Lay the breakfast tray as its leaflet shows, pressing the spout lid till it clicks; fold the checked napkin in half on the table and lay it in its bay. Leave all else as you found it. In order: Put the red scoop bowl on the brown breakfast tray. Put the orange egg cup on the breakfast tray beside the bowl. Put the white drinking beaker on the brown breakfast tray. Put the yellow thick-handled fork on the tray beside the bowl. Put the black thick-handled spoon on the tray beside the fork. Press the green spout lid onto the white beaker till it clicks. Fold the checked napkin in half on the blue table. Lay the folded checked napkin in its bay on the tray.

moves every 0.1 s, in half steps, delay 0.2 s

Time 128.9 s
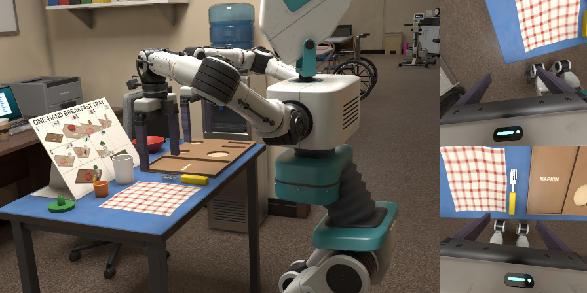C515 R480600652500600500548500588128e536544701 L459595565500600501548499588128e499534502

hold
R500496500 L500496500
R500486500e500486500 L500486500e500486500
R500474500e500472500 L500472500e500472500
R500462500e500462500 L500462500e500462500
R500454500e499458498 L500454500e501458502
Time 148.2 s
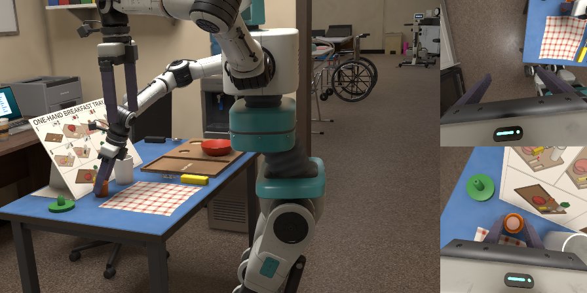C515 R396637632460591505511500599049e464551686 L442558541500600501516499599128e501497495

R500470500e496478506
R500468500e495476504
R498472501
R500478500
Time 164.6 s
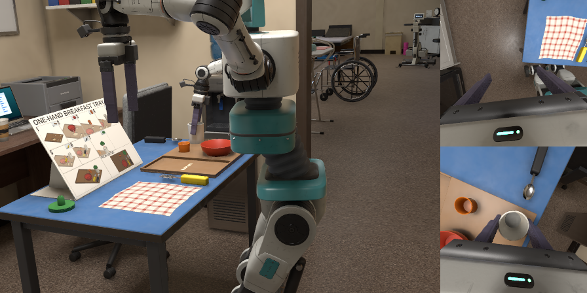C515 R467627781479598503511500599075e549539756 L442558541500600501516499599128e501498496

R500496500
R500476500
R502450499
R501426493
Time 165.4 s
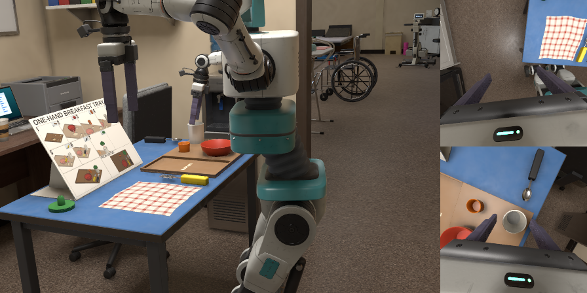C515 R467613779479598503512500599093e553538755 L442558541500600501516499599128e501498496

R500498392499508494497
R499500390498506494500
R501502391498506494496
R500502392498508494500
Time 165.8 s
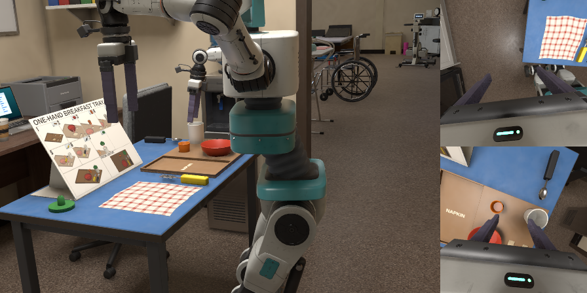C515 R467609758483598504517499599081e554537755 L442558541500600501516499599128e501498496

R500500392498508494497
R500500392498506494500
R501502391495506493496
R500502392496508495500e426498501
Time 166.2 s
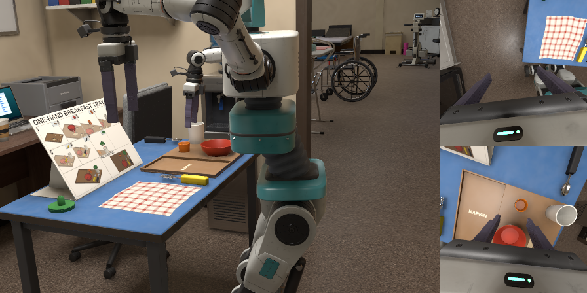C515 R467609734487599504522499597074e546538756 L442558541500600501516499599128e501498496

R500500392498508494497e416494497
R500500393498508494500e408496487
R500500392498508494496
R500500392496508495500
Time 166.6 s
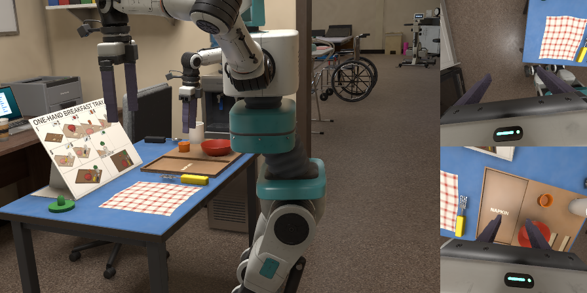C515 R467609710491600503528499596067e530538756 L442558541500600501516499599128e501497496

R500500392496508495496
R500500392496506495500
R500504392498506494497e396500440
R500514393498508494500
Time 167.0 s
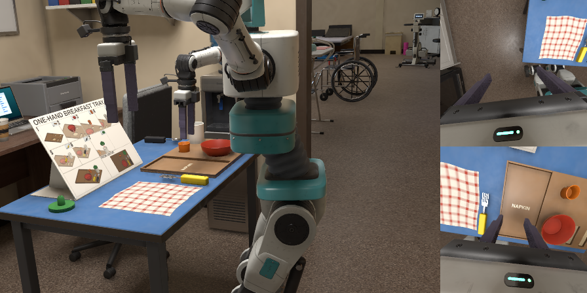C515 R467609686495600502533499594059e507538749 L442558541500600500516499599128e501498496

R501528400496508495500
R500556422
R500578448497502499500
R501572471497502499500
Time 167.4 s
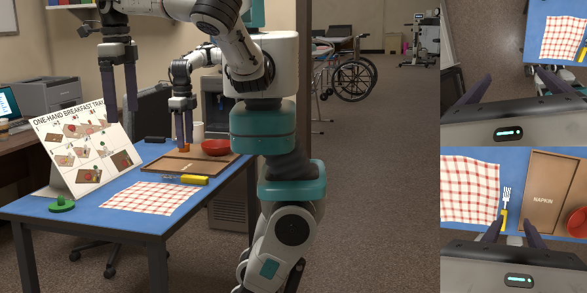C515 R467612663499600501538499592056e486541734 L442558541500600501516499599128e501498496

R500552489
R499528498
R500508500
hold
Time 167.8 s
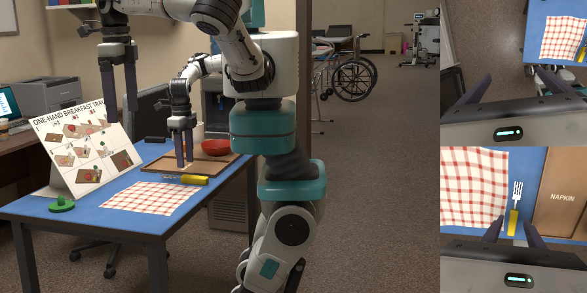C515 R467627655500600500540500592056e481549728 L442558541500600501516499599128e501498496

hold
R500514500 Le498492496
R503532501
R503542501
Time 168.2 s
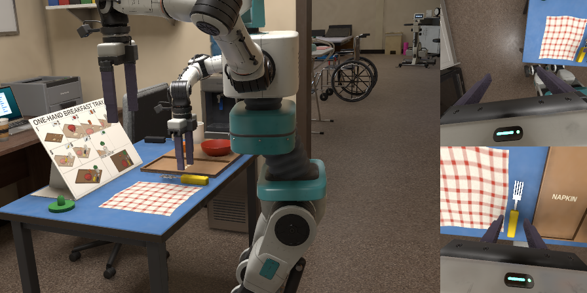C515 R466628655500600500540500592056e481550728 L442558541500600501516499599128e501498496

R500542500
R500534500
R500526500
R500514500
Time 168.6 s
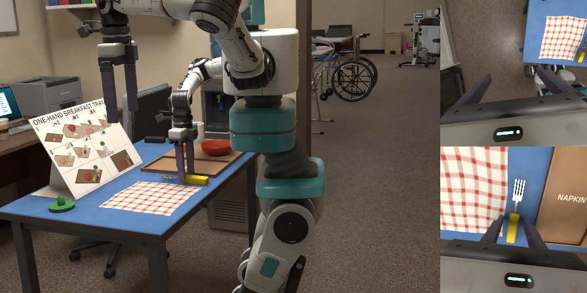C515 R467637655500600500540500592056e482554727 L442558541500600501516499599128e501497495

R500504500
hold
R500498500500500500466
hold
R500500500
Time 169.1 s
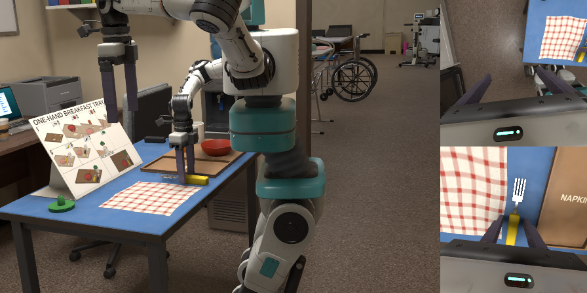C515 R467639655500600500540500592056e482556727 L442558541500600501516499599128e501497495

hold
hold
hold
R500500500
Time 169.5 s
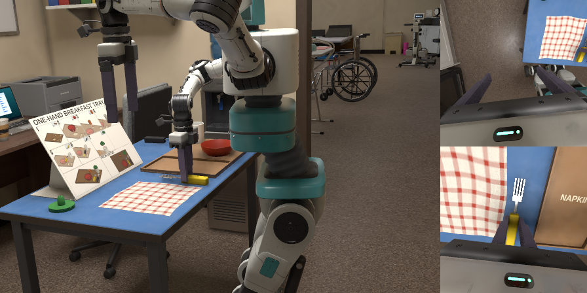C515 R467639655500600500540500592026e482555727 L442558541500600501516499599128e501497495

R500490500
R500478500
R500470500
R500466500
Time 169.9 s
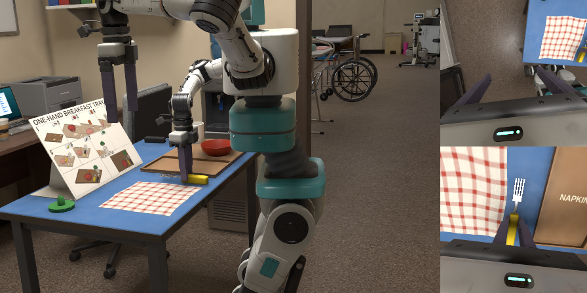C515 R467638655500600500540500592025e482555727 L442558541500600501516499599128e501497495

R498470501
R500478500
hold
hold
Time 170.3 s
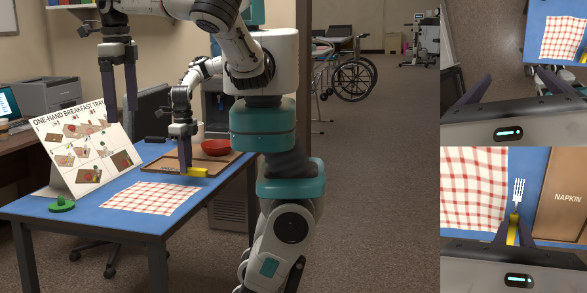C515 R467631655500600500540500592024e482552728 L442558541500600501516499599128e501497495

R500500500
hold
R501496502
R501478508
R502456521e510470519
R501442543e527458538
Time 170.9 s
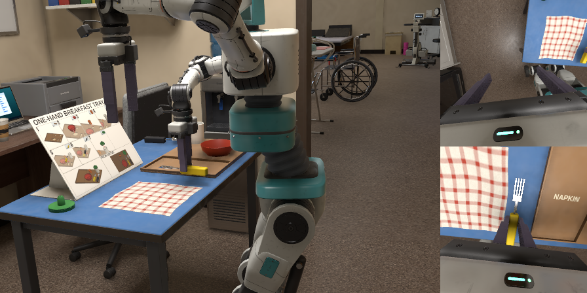C515 R467630655500600500540500592024e482551728 L442558541500600501516499599128e501497495

R503438568e550456557
R507454588e572466567
R507474599e587480567
R507490603e596484563
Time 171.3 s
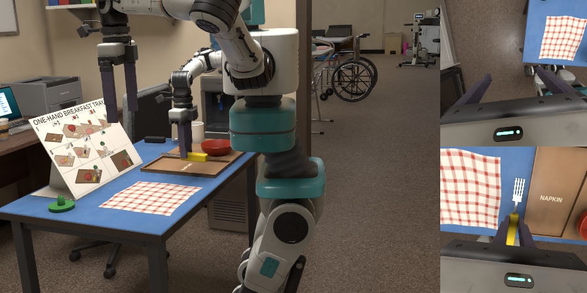C515 R467619664500600500540500592024e488543736 L442558541500600501516499599128e501497495

R508498605
R512500606502498499500
R517500606
R523500605
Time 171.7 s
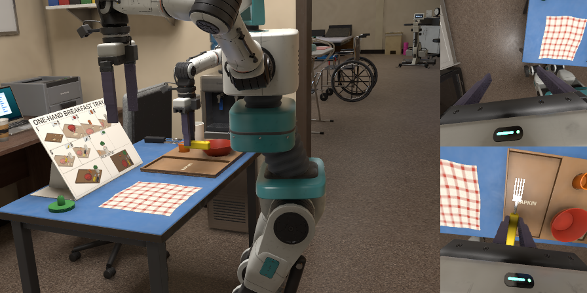C515 R469615687500600499540501592024e510540750 L442558541500600501516499599128e501497495

R530500602
R538500599
R541500598502498499500
R547498595
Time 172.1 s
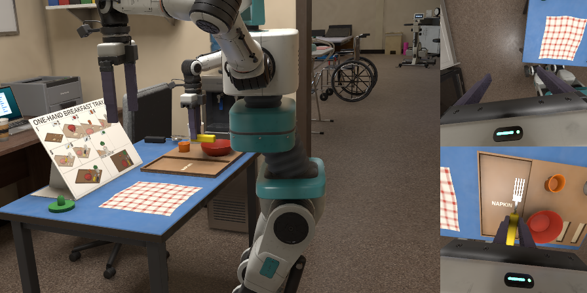C515 R474615710500600500539500592024e533538756 L442558541500600501516499599128e501497495

R552498593
R557500589500498500500
R561502587e585496479
R561506587e574500475
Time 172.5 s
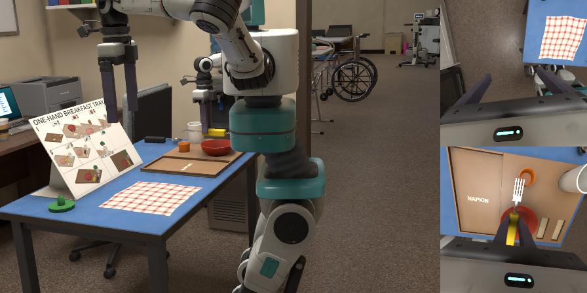C515 R485615731500600500538500592024e555536755 L442558541500600501516499599128e501497495

R557514584e560498477
R547538569
R534562551
R521562528
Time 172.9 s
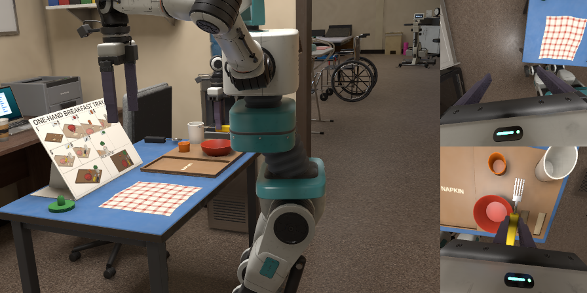C515 R498617750500600499537501593024e572535750 L442558541500600501516499599128e501497495

R509548511
R502526504
hold
hold
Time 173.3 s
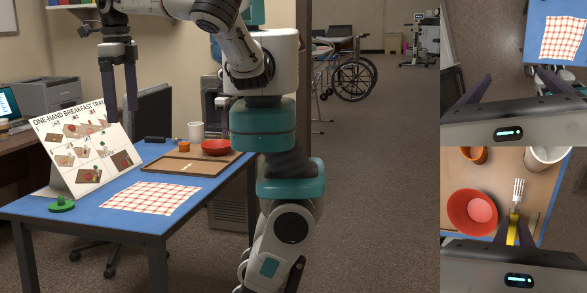C515 R503630757500600500537500593024e573534749 L442558541500600501516499599128e501497495

hold
hold
R499510498
R499520498
R498520501
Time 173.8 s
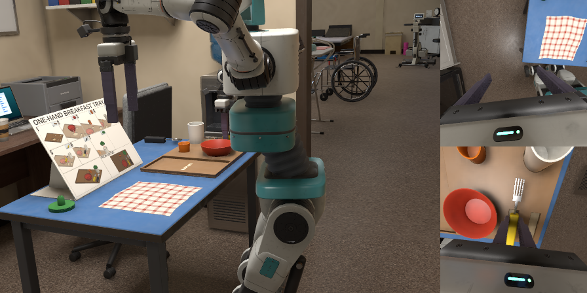C515 R503630758500600500537500593024e572534749 L442558541500600501516499599128e501497495

R498516501
R499514498
R500514500
R500514500
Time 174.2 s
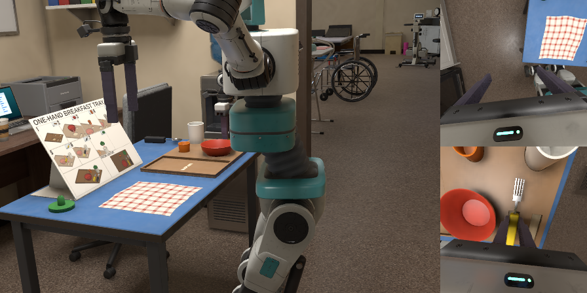C515 R503635758500600500537500593024e570534750 L442558541500600501516499599128e501497495

R500512500
R500508500
hold
hold
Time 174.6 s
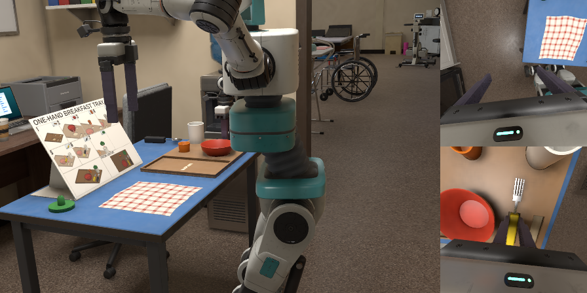C515 R503638757500600500537500593024e569534751 L442558541500600501516499599128e501497495

R500502500500498500515
hold
R500502500500500500500
hold
hold
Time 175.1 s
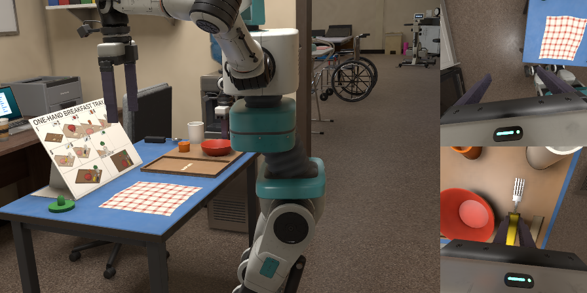C515 R503638757500600500537500593024e569534751 L442558541500600501516499599128e501497495

hold
R499496498
R500478500
R498454501500502500500e518502492
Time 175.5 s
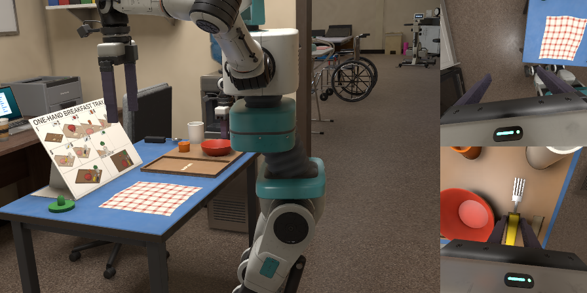C515 R503638757500600500537500593039e568534751 L442558541500600501516499599128e501497495

R491430504499512498500e518506492
R482412510498522496500e507504495
R473408514498532494500e491504504
R466412517498542494500e472508512
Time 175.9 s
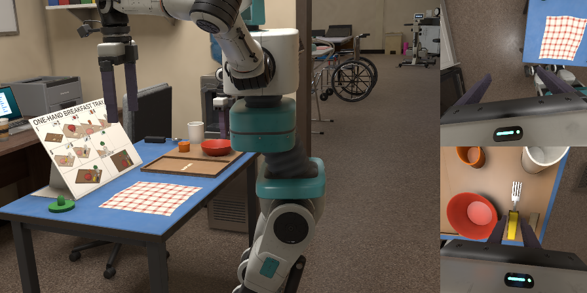C515 R502626758500600500543500590039e572535750 L442558541500600501516499599128e501497495

R458430520495550493500
R456454523493554494503
R452478525493556494500
R451492523496556495504
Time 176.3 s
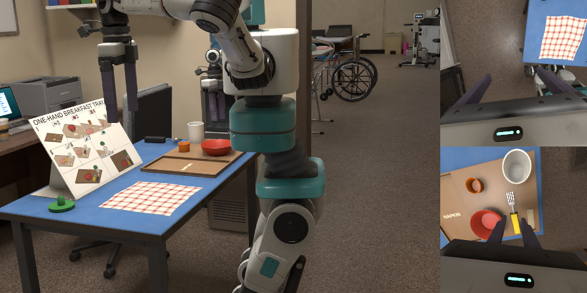C515 R494609762504600496570500572039e567536752 L442558541500600501516499599128e501497495

R451498523494556496500
R451500523492558497503
R451500523495558498500
R451500523495556498500
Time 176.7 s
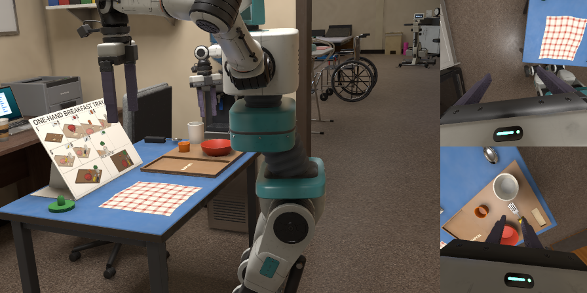C515 R483607767504599489593500535045e554536755 L442558541500600501516499599128e501497495

R449500524494556501500
R449500524494556501503
R449500524494556502500
R449500524493556503500
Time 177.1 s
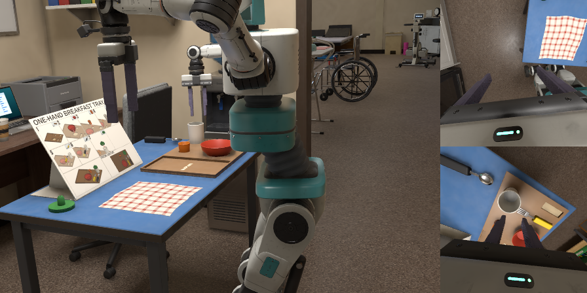C515 R472607773499598482600500492048e544536756 L442558541500600501516499599128e501497495

R447500524493556505500
R446500525495556504503
R448500526495556504500
R448500526493556505500
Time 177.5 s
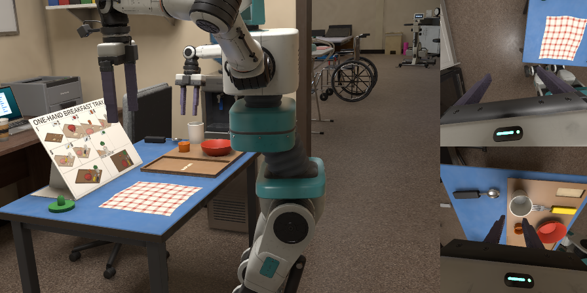C515 R461607778489597479587500451051e535537756 L442558541500600501516499599128e501497495

R447500529496558506500
R447498529497558508503e481496497 Le500502500
R449498528497556508500
R447498529499556507500
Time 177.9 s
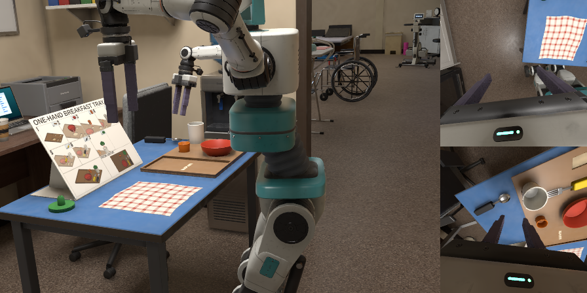C515 R449607784477596483558499419054e529538756 L442558541500600501516499599128e501497495

R448502531499556507500
R448506531499556509500
R451520532499558509500
R452538531501556508503
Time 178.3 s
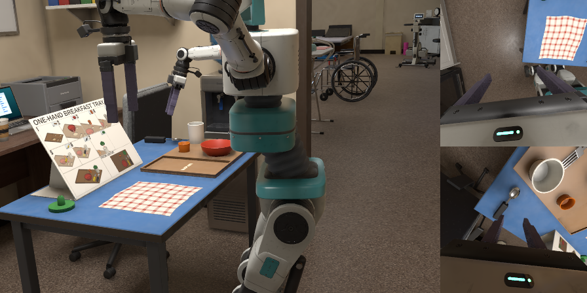C515 R438607791466594493519500402054e524538755 L442558541500600501516499599128e501497495

R460564528501548506500
R468580522502536506500
R481570512502522504500
R492550506501512502500
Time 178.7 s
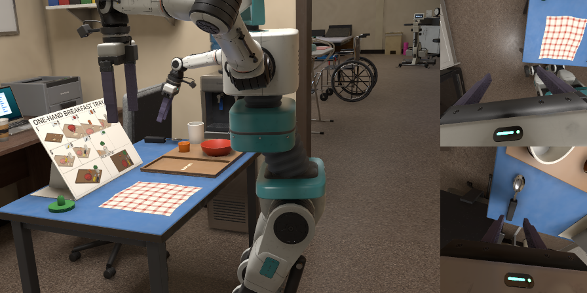C515 R428617797461592507481499402054e518541753 L442558541500600501516499599128e501497495

R497524503
hold
hold
R502500499
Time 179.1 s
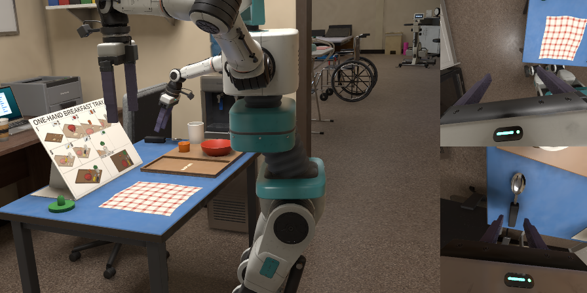C515 R426626798461591511473500404057e513546751 L442558541500600501516499599128e501497495

hold
hold
R503516501e495500498
R503532501500498500500
R503540501
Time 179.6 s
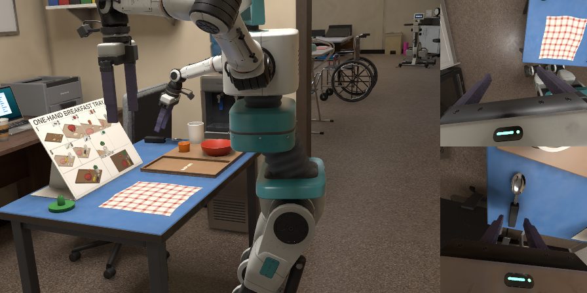C515 R426626798461591511473500404057e514546751 L442558541500600501516499599128e501497495

R502542499
R500536500
R500526500
R500512500
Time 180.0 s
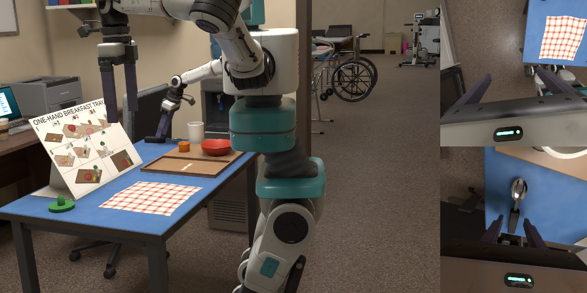C515 R427634798461591510474500404057e511549750 L442558541500600501516499599128e501497495

hold
hold
R500500500500500500466
hold
hold
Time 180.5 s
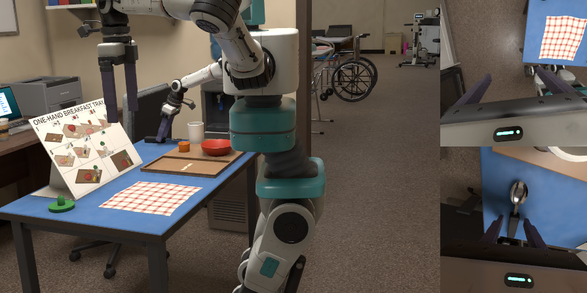C515 R427638798461591510474500404057e510551749 L442558541500600501516499599128e501497495

hold
hold
hold
R500494500
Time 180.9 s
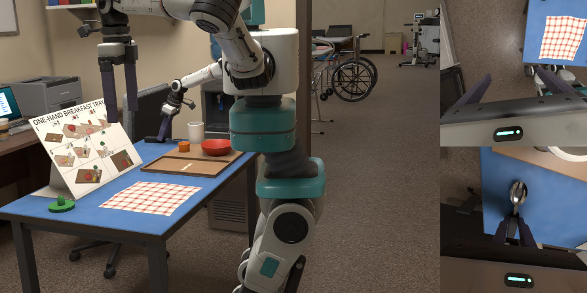C515 R427638798461591510474500404027e510551749 L442558541500600501516499599128e501497495

R500484500
R500474500
R500468500
R500468500
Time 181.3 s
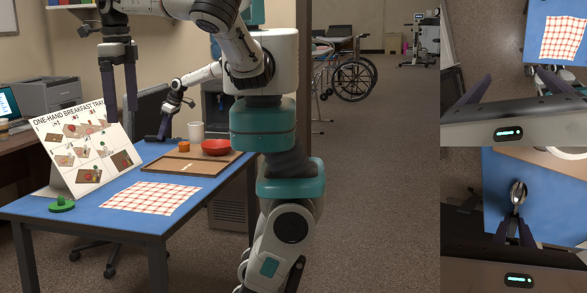C515 R427636798461591511474500404027e511550749 L442558541500600501516499599128e501497495

R500472500
R500482500
hold
hold
